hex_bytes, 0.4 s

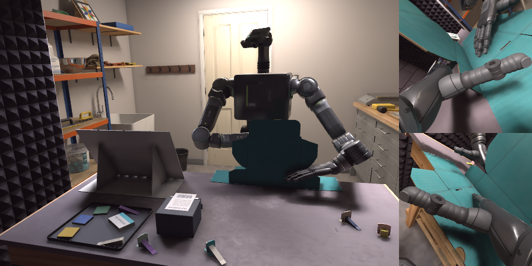R 342 547 1201, 4 98 -20, 21 -21 -96, 96, tips 122 1 31, 27 143 97, 5 155 100, -17 145 98, -38 123 85. L 419 502 993, -28 96 -9, 92 24 -30, 96, tips 122 -2 32, 38 -149 88, 5 -153 102, -18 -145 98, -38 -124 85. Base. Camera 1414, -1 24 97, 100 4 0

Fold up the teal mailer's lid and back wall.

80280480280080080000080080080080B86C7717F27F97FC7F580D7EB80080080073589D8267E97EF7CF0008008008006F28928A0800800800800800800800800800800800800
